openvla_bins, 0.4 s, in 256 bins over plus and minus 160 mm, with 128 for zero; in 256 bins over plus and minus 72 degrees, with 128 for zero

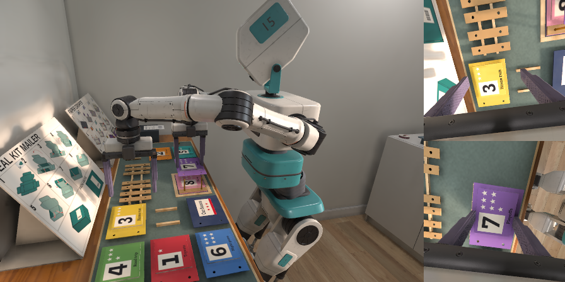R -88 86 965, -3 94 34, 97 -6 24, 84. L -244 151 764, -3 94 35, 97 -5 24, 117. Base. Camera 505, 3 -94 -35

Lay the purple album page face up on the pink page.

130 135 119 128 128 128 156 128 128 128 128 128 128 233 128 128 128
